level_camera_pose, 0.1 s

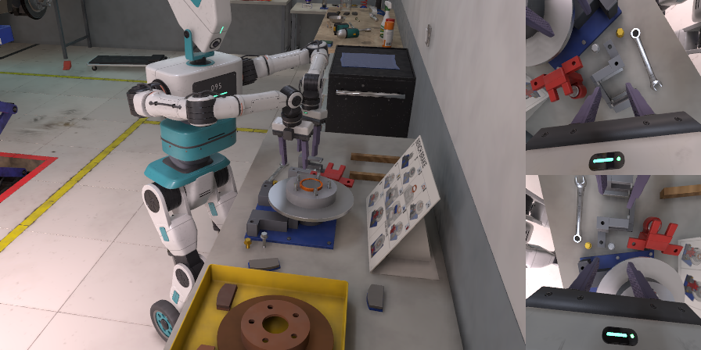R 114 764 1535, 9 98 16, 90 -2 -43, 66. L 170 786 1684, -2 100 -8, -73 4 68, 59. Base. Camera 909, 0 47 88, 100 0 0
R528691634509598516590498457066 L542696671498600492427504568059 B500500500

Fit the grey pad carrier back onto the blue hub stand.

R528700647507599513592499461056 L543702686497600492414501551054
